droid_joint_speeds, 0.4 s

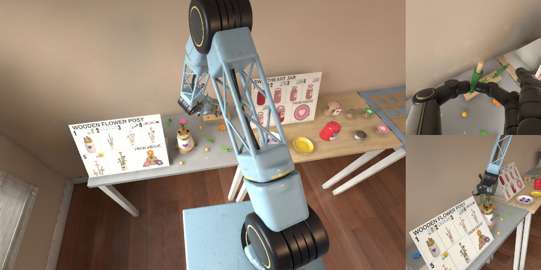R joints -13 50 4 111 68 -38 59, 803 58 150, 60 -40 -70, -51 -86 6, 4, tips 0 -17 157, 30 99 175, 0 11 160, -30 100 175. Torso joints 659. Base. Camera 12 194 980, 57 -8 -82, -13 -99 0

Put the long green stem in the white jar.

[-0.02, -0.41, 0.08, 0.28, 0.02, 0.40, -0.50, 1.00, 0.000, 0.000, 0.000, 0.000, -0.005, 0.002, 0.000, 0.000, 0.000, 0.000, 0.012, -0.008, 0.000, 0.000, 0.000, 0.000]
